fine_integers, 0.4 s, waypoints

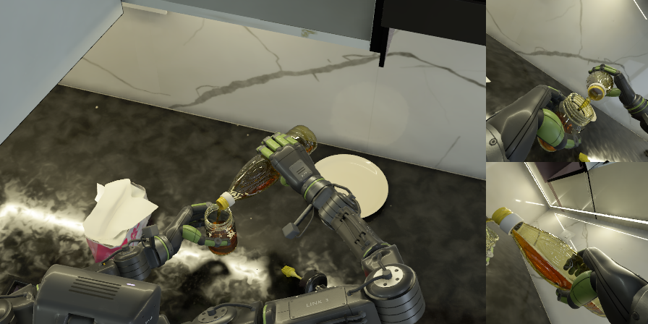R 409 -515 192, 80 4 -60, 57 24 79, 37, tips 16 21 123, 21 75 124, 4 72 124, -13 75 121, -28 89 109. L 348 -370 118, -38 -90 -23, -92 40 -2, 56, tips 15 -5 124, 21 -76 125, 4 -78 125, -12 -79 122, -27 -76 109. Camera -603 17 1567, 58 -27 -77, -45 -89 -3
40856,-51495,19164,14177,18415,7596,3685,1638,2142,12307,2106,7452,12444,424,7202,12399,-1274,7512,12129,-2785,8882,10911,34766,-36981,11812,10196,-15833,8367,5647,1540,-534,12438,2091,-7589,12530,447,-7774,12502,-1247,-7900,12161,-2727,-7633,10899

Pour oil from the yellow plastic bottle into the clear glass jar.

40885,-51536,19333,14114,18404,7542,2191,1667,4344,11852,2053,6290,12356,421,7136,12386,-1259,7252,12101,-2774,8662,10975,34765,-36953,11868,10199,-15835,8362,4169,1573,-3046,12241,2101,-6110,12261,491,-6794,12229,-1201,-7584,12136,-2714,-7521,10901
